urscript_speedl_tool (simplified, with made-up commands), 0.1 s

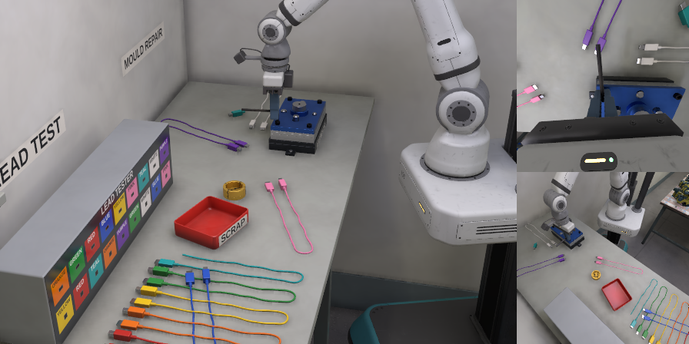R 35 786 1711, 0 100 -1, 12 1 99, 5. Camera 881, 0 49 87, 100 1 0

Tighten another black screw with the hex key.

speedl(in_tool([0.003, 0.005, 0.000, 0.00, 0.02, 0.56]), a=5)
rq_move(255)
